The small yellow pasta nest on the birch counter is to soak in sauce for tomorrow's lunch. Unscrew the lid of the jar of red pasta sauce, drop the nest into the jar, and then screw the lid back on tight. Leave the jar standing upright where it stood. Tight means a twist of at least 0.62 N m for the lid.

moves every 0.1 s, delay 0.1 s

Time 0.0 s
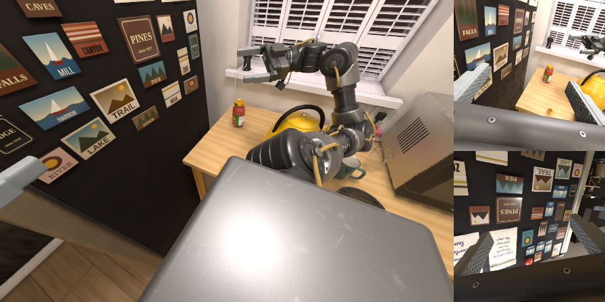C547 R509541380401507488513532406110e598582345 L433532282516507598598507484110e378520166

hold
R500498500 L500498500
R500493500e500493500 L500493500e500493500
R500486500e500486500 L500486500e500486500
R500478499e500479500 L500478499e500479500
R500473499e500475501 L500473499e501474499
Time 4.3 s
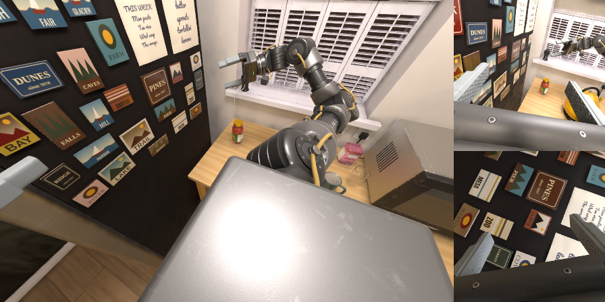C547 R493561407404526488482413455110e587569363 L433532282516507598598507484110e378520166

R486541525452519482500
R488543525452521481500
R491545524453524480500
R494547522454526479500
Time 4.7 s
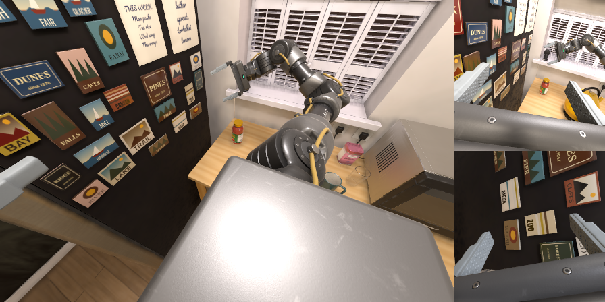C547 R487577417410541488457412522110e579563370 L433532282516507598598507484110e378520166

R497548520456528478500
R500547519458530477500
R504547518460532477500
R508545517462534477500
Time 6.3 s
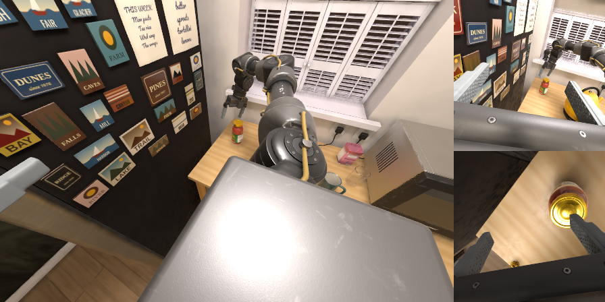C547 R506631441476597494587524543110e541550388 L433533282516507598598507484110e378521166

R516504508499524488500
R514502507500521490500e488498501
R513501506501519491500e491497500
R511499506501516493500e491498501
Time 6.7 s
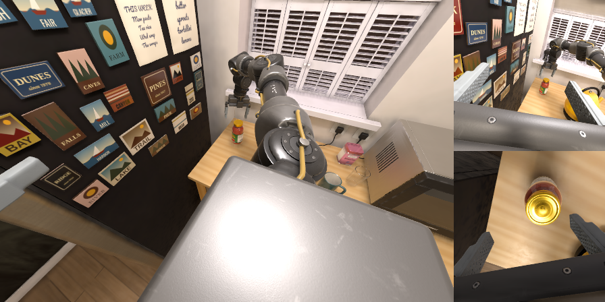C547 R513632445492600498599508508110e533550388 L433532282516507598598507484110e378521166

R508499505501512494500e491498502
R506500503501509496500
R503499502501506497500
R502499501 L500500500
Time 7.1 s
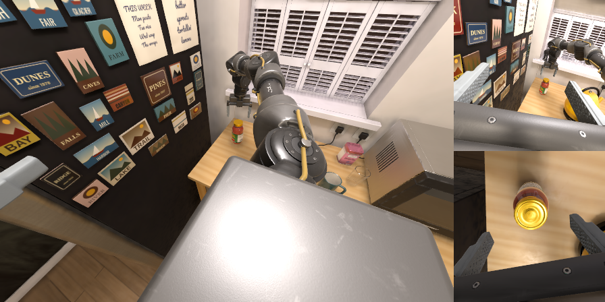C547 R516632447499600500600501493110e531549389 L433532282516507598598507484110e378520166

hold
hold
hold
R499504500
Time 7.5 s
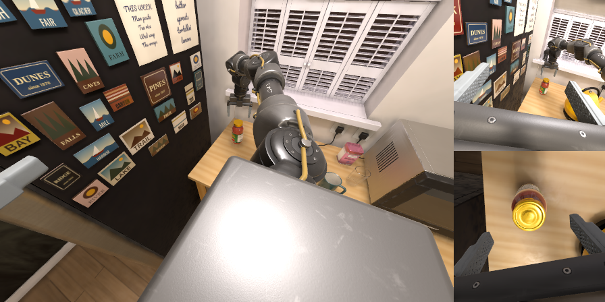C547 R516632447500600500600500490110e531549389 L433532282516507598598507484110e378521166

R500508500500500500486
R500516500
R500521500500500500469
R500525500
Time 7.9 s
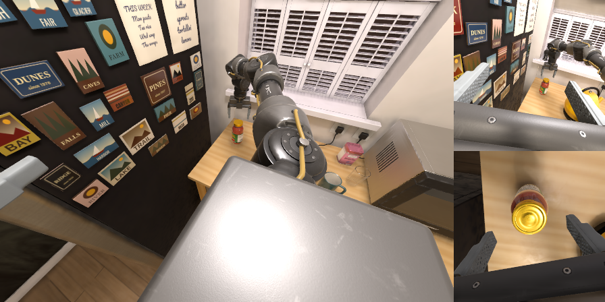C547 R516637447500600500600500490086e530552389 L433532282516507598598507484110e378521166

R500524500500500500486
R500519500
R500512500
R500505500
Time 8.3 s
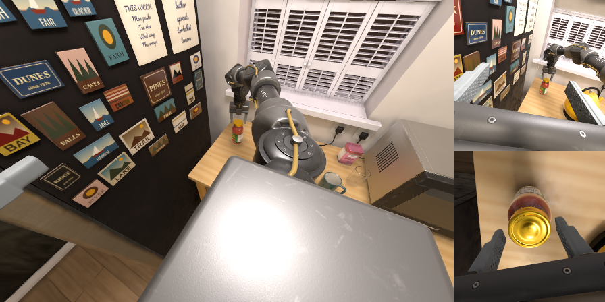C547 R516645447500600500600500490072e528556389 L433532282516507598598507484110e378520166

hold
R500500500
R500500500500500500460
R500500500500500500460
R500500500500500500460
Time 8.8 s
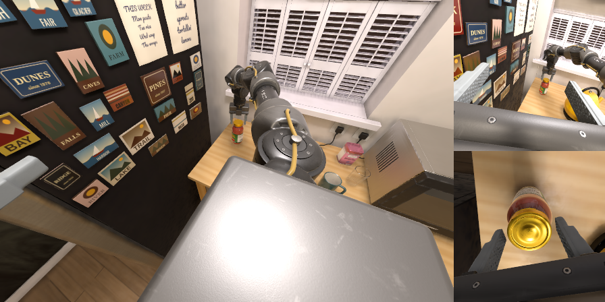C547 R516646447500600500600500490064e528557389 L433532282516507598598507484110e378521166

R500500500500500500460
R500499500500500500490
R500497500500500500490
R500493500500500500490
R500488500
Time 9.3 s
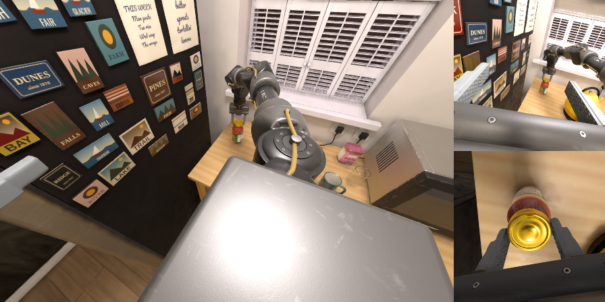C547 R516646447500600500600500490059e528556389 L433532282516507598598507484110e378520166

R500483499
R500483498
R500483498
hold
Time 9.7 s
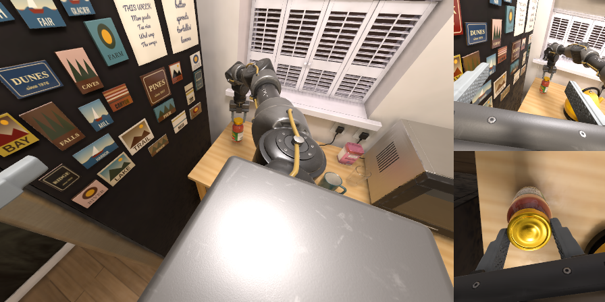C547 R516642447500600500600500490059e529554388 L433532282516507598598507484110e378520166

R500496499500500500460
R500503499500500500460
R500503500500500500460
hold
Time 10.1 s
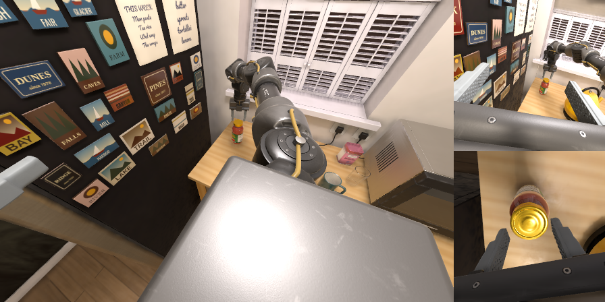C547 R516639447500600500600500490060e529553389 L433532282516507598598507484110e378521166

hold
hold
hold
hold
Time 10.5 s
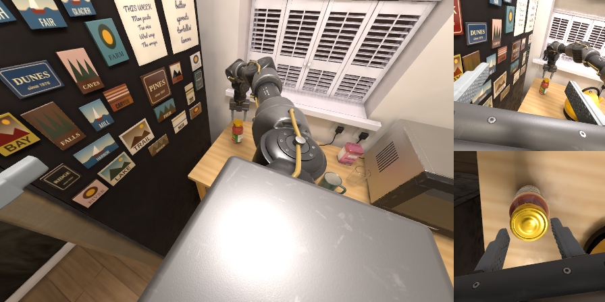C547 R516640447500600500600500490060e529553389 L433532282516507598598507484110e378521166

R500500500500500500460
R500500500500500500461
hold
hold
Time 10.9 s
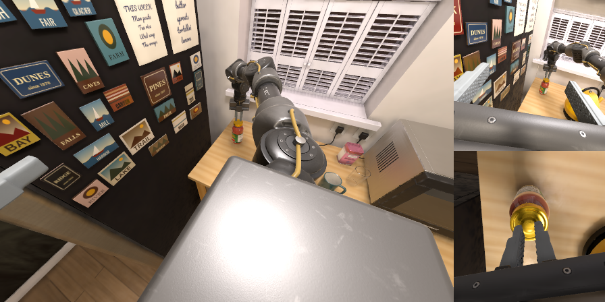C547 R516640447500600500600500490001e529553389 L433532282516507598598507484110e378520166

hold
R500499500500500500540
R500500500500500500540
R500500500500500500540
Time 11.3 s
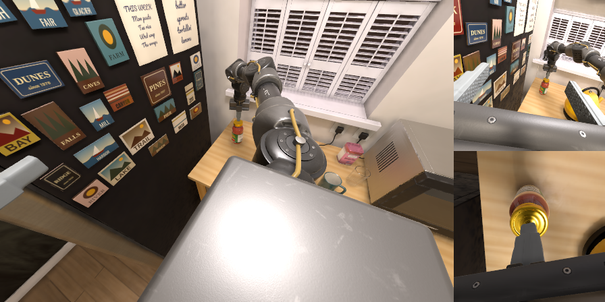C547 R516639447500600500600500490000e529553389 L433532282516507598598507484110e378521166

R500500500500500500540
R500499500500500500540
R500500500500500500540
hold
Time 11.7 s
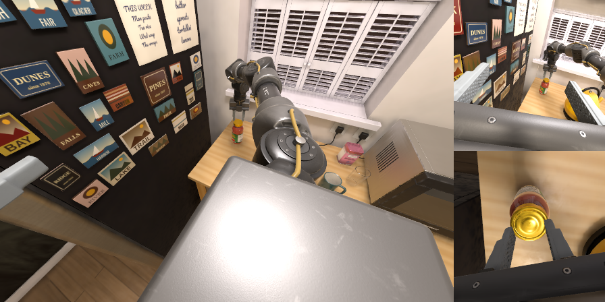C547 R516639447500600500600500490051e529553389 L433532282516507598598507484110e378521166

hold
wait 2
R500501499
R500503499
R500508500500500500497
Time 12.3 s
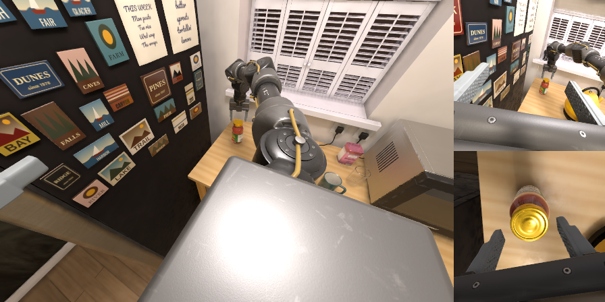C547 R516640447500600500600500490075e529553389 L433532282516507598598507484110e378521166

R500512500
R500513500
R500511500
R500507500
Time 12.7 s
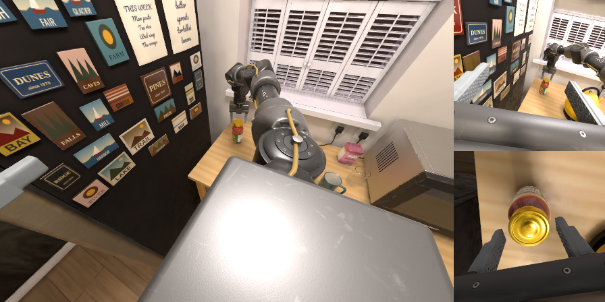C547 R516644447500600500600500490072e528556389 L433532282516507598598507484110e378520166

R500503500
hold
hold
R500500500500500500460
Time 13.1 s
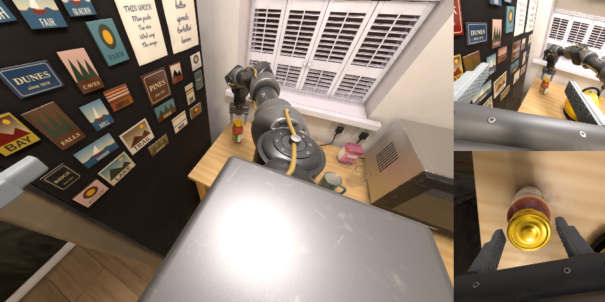C547 R516646447500600500600500490072e528557389 L433532282516507598598507484110e378521166

R500500500500500500460
R500500500500500500460
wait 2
R500499499500500500460
R500499499500500500490
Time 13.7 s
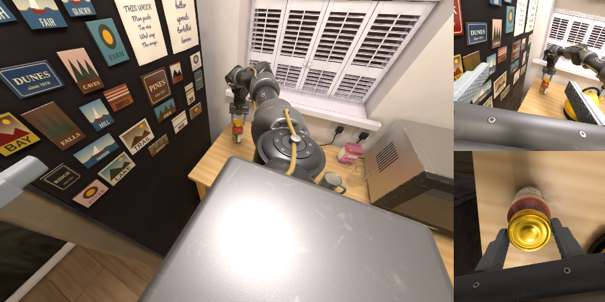C547 R516646447500600500600500490059e528557389 L433532282516507598598507484110e378521166

R500499499500500500490
R500498499500500500490
R500495499
R500490499
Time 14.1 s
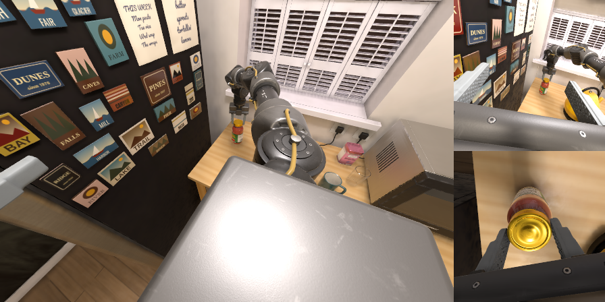C547 R516646447500600500600500490059e528557389 L433532282516507598598507484110e378520166

R500484500
R500482499
R500482498
R500487498
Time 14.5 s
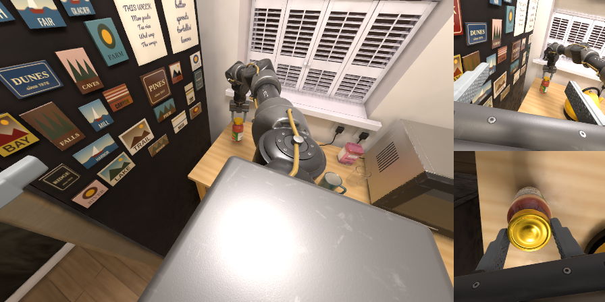C547 R516641447500600500600500490059e529555388 L433532282516507598598507484110e378520166

R500492499
hold
hold
hold
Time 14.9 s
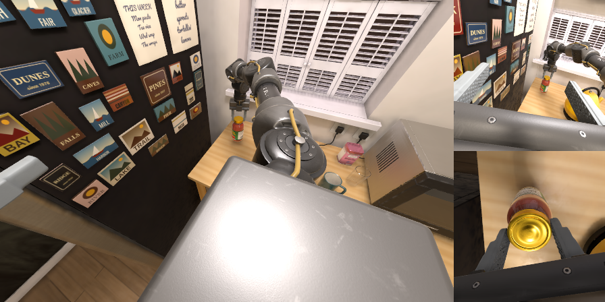C547 R516640447500600500599500490059e529554388 L433532282516507598598507484110e378520166

hold
hold
R500496497
R499495497
hold
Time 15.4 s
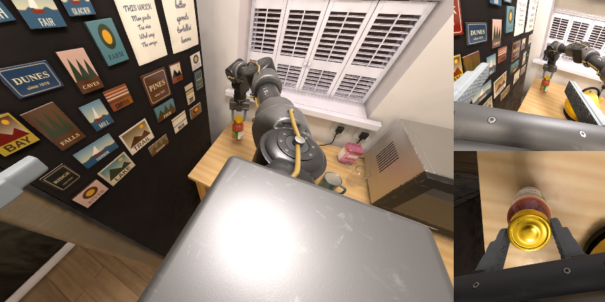C547 R516639447500600500600500490059e529553389 L433532282516507598598507484110e378520166

hold
hold
R498497494500498500500 L498504502
R494496489500496500500 L496508507
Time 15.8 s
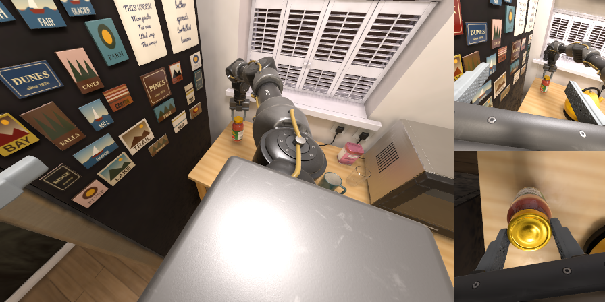C547 R516639446500600500600500491059e530553388 L433533282516507598598507484110e378521166

R488496481500492500500 L492516516
R483495473500489501500 L489523523500501499500
R477496463499484501500 L487533531499501499500
R472495456499481501500 L487541534499501499500e490550532
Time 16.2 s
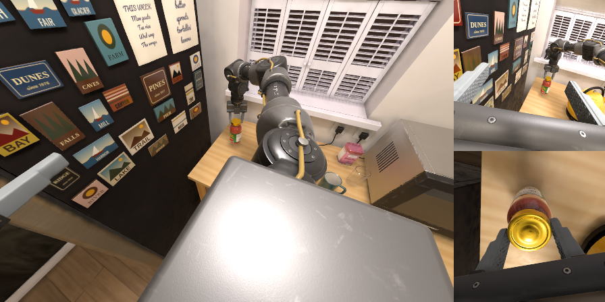C547 R511639439500600501600500502059e537552388 L430539289517507598598506483110e375529172

R469495451499478500500 L491548533e493555532
R468495448500478500500 L495555529500501499500e496560528
R468496447499477500500 L501559522500502499500e501566522
R468496447499477501500 L507563516e506568519
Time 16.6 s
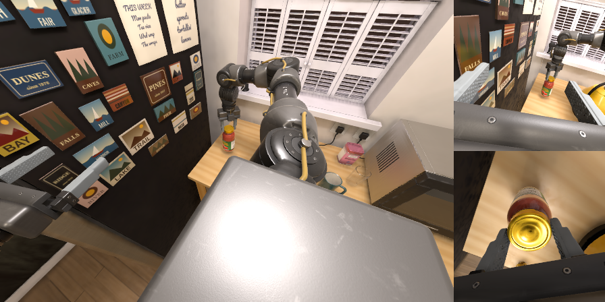C547 R498638418501600501594499534059e546551386 L427562304519509598598505481110e372556185

R467495447499477501500 L511565513499501499500e510569515
R467496447500477500500 L513567512e514568512
R466496448499477500500 L514566511499501499500e518563509
R467499448499477500500 L514567511e521559507
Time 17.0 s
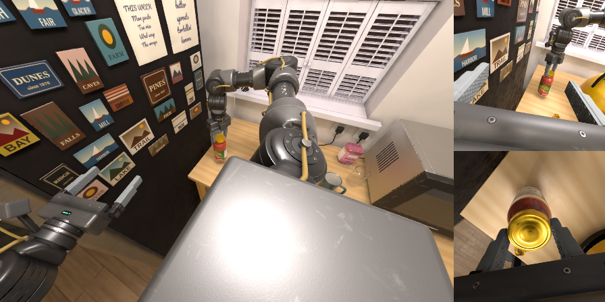C547 R487638401500600501581499558059e544551387 L431584309520510598598504480110e375575190

R467500448499477500500 L513567511499501499500
R468500448499477500500e462493503 L513567511499502499500
R467500447499477500500e455491502 L513567511
R467501447500477500500e452492501 L513567511
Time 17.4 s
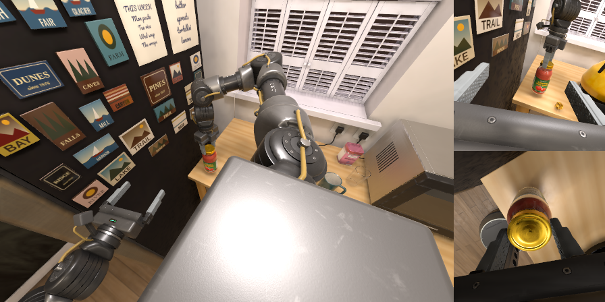C547 R473639378500600500556500583059e528547388 L436614314523511597597502477110e386601194

R467501448500477500500e449495499 L513566511499501499500
R468501448499477500500e445496495 L514567511
R469501450499478500500e446497493 L513564511499501499500
R470501452499479500500e446496490 L513562511499501500500
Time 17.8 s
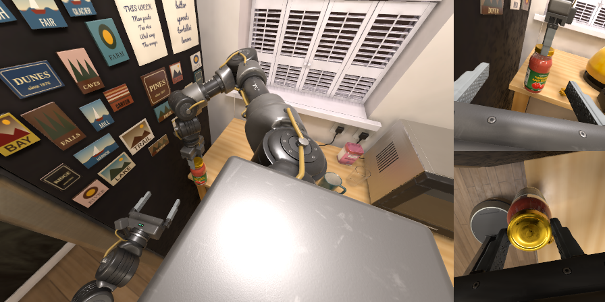C547 R462640361500600500533500595059e513547388 L441637319524511597597501476110e395612197

R474500458500482500500 L511554509499501500500
R479499465500485500500 L509545507
R486499476500490501500 L507531505
R492499484500493501500 L505520504499500500500
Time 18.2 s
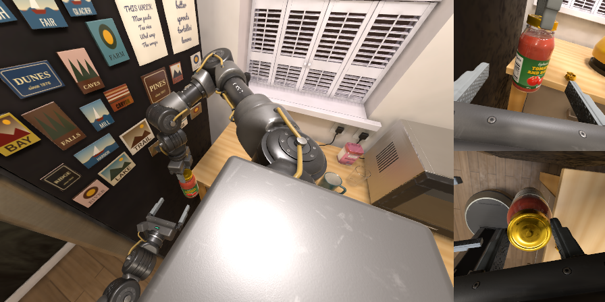C547 R453642346500600500510500600059e494546384 L445657323525512596597500475110e406622202

R497498493 L504510507
L505505514
L508503526
L509504535500500500497
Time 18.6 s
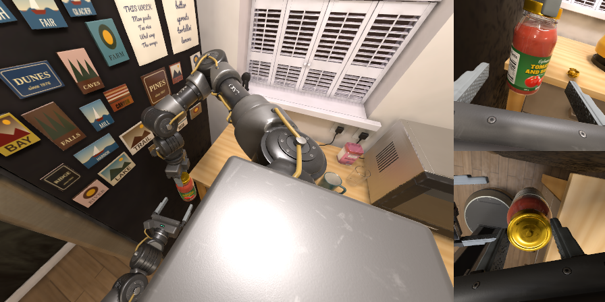C547 R451642343499600500506500600059e489546382 L447661328525512596597500474110e412624208

L512504542
L512504542500500500491
L511503535
R500497499500500499500 L507503525500499500497
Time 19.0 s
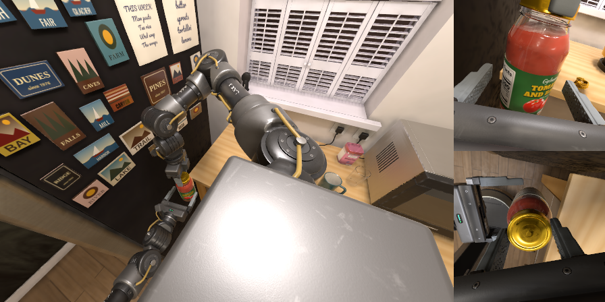C547 R451642343499600500506500600059e489546382 L451663343526512596597500474101e420624219

R500497498 L504502514
L502501507500499500460
L500500502499500500460
L501499500500500500460
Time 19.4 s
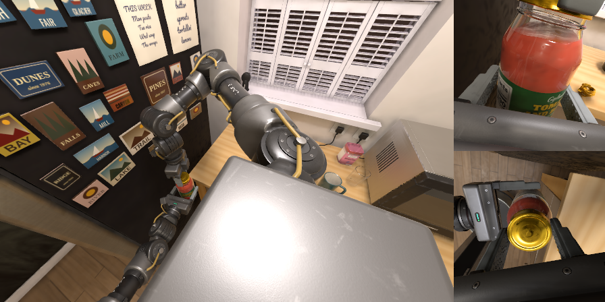C547 R451642343500600500506500600059e489546382 L452664348525512596597500475076e427623227

L500499500500500500490
L500499500500500500490
L500499499500500500490
L500499499
hold
